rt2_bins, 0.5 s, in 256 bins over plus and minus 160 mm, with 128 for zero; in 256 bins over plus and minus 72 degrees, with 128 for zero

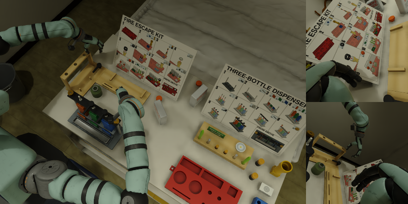R 494 -242 263, 13 16 -98, 63 75 21, 36, tips 13 15 105, 20 63 105, 5 63 105. L 688 83 158, -5 4 -100, -74 67 6, 47, tips 13 -9 105, 20 -69 106, 5 -69 105. Base. Camera 152 -603 1192, 38 24 -89, 53 -85 0

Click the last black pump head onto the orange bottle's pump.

0 128 126 128 128 128 128 142 128 128 128 128 128 128 128 128 128 128 126 128 128 128 128 104 128 128 128 128 128 128 128 128 128 127 127 128
